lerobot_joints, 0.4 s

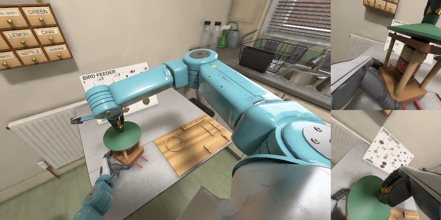R joints 99 36 -99 109 53 -95 110, 526 -190 967, 0 -1 -100, 82 -58 0, 21, tips 15 29 124, 21 64 125, 4 65 125. L joints 38 1 -69 65 -25 -26 130, 517 -152 776, 18 -82 -54, -98 -21 -1, 96, tips 15 15 120, 22 -107 123, 5 -106 126. Torso joints 304. Base. Head -45 41. Camera 129 -60 1369, 54 -54 -65, -70 -71 0
{"right_j1.pos": 98.5, "right_j2.pos": 36.1, "right_j3.pos": -99.4, "right_j4.pos": 109.3, "right_j5.pos": 53.1, "right_j6.pos": -94.5, "right_j7.pos": 109.7, "right_grip.pos": 21, "right_thumb_x.pos": 15.1, "right_thumb_y.pos": 29.2, "right_thumb_z.pos": 124.1, "right_index_x.pos": 21.5, "right_index_y.pos": 64.5, "right_index_z.pos": 124.8, "right_middle_x.pos": 4.1, "right_middle_y.pos": 65.2, "right_middle_z.pos": 125.5, "left_j1.pos": 38.0, "left_j2.pos": 0.5, "left_j3.pos": -68.7, "left_j4.pos": 65.0, "left_j5.pos": -25.4, "left_j6.pos": -25.8, "left_j7.pos": 130.4, "left_grip.pos": 100, "left_thumb_x.pos": 15.5, "left_thumb_y.pos": 15.1, "left_thumb_z.pos": 120.2, "left_index_x.pos": 22.0, "left_index_y.pos": -107.0, "left_index_z.pos": 122.8, "left_middle_x.pos": 4.5, "left_middle_y.pos": -105.7, "left_middle_z.pos": 125.7, "t1.pos": 304.4, "forward.pos": 0.0, "left.pos": 0.0, "turn_left.pos": 0.0, "pan.pos": -44.8, "tilt.pos": 40.5}

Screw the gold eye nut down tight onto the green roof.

{"right_j1.pos": 98.7, "right_j2.pos": 52.4, "right_j3.pos": -99.8, "right_j4.pos": 114.6, "right_j5.pos": 55.6, "right_j6.pos": -59.0, "right_j7.pos": 58.5, "right_grip.pos": 22, "right_thumb_x.pos": 15.0, "right_thumb_y.pos": 29.3, "right_thumb_z.pos": 124.0, "right_index_x.pos": 21.5, "right_index_y.pos": 64.7, "right_index_z.pos": 124.8, "right_middle_x.pos": 4.1, "right_middle_y.pos": 64.8, "right_middle_z.pos": 125.3, "left_j1.pos": 38.3, "left_j2.pos": 0.7, "left_j3.pos": -69.0, "left_j4.pos": 65.0, "left_j5.pos": -24.3, "left_j6.pos": -25.9, "left_j7.pos": 130.2, "left_grip.pos": 96, "left_thumb_x.pos": 14.1, "left_thumb_y.pos": 10.2, "left_thumb_z.pos": 121.5, "left_index_x.pos": 18.9, "left_index_y.pos": -97.6, "left_index_z.pos": 125.2, "left_middle_x.pos": 4.7, "left_middle_y.pos": -98.1, "left_middle_z.pos": 126.8, "t1.pos": 304.2, "forward.pos": 0.0, "left.pos": 0.0, "turn_left.pos": 0.0, "pan.pos": -44.7, "tilt.pos": 40.6}
